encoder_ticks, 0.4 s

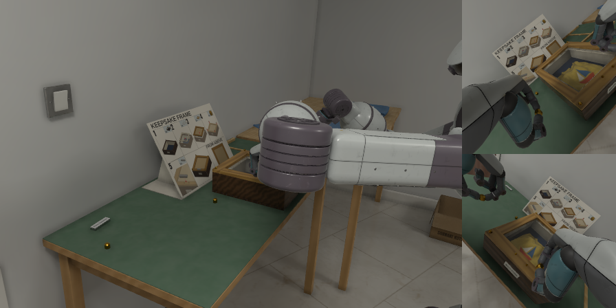R joints 73 44 -32 125 48 -92 33, 672 -175 130, -1 0 -100, 95 31 -1, 3, tips 24 41 133, 27 72 135, 9 56 79. L joints 132 49 -104 124 56 -67 73, 687 97 136, 0 0 -100, -98 19 -1, 3, tips 25 -41 133, 27 -73 135, 9 -56 78. Torso joints 371. Base. Camera 200 1128 637, 48 -81 -34, -85 -52 3
2875,2554,1686,3474,2599,996,2420,3,24,41,133,27,72,135,9,56,79,3544,2606,870,3457,2686,1287,2880,3,25,-41,133,27,-73,135,9,-56,78,371,0,0,2048

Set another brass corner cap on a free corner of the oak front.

2826,2619,1733,3466,2639,1049,2376,0,25,45,132,27,68,133,9,56,79,3525,2511,876,3459,2658,1247,2962,0,25,-45,131,28,-68,133,9,-56,78,371,0,0,2048
